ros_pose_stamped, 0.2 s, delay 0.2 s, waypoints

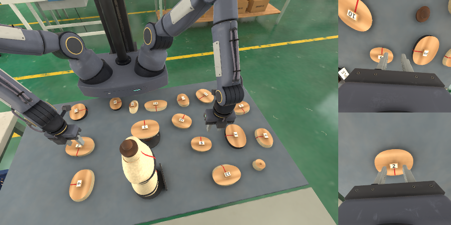R 399 -236 57, 0 0 -100, 15 99 0, 45. L 455 381 89, 0 -1 -100, 12 99 -1, 36. Base. Camera 761 137 691, -58 9 -81, 17 99 -2
right_pose: {position: {x: 0.3985, y: -0.2364, z: 0.0566}, orientation: {x: 0.076, y: 0.997, z: 0.001, w: 0.002}}
right_gripper: {position: 0.0449}
left_pose: {position: {x: 0.4552, y: 0.3809, z: 0.0887}, orientation: {x: -0.058, y: -0.998, z: 0.004, w: 0.002}}
left_gripper: {position: 0.0361}
base: {forward: 0.0000, left: 0.0000, turn_left: 0.000}

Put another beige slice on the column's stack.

right_pose: {position: {x: 0.3985, y: -0.2369, z: 0.0564}, orientation: {x: 0.076, y: 0.997, z: 0.001, w: 0.002}}
left_pose: {position: {x: 0.4722, y: 0.4799, z: 0.0604}, orientation: {x: -0.081, y: -0.997, z: 0.002, w: 0.001}}
base: {forward: 0.0002, left: 0.0002, turn_left: 0.001}
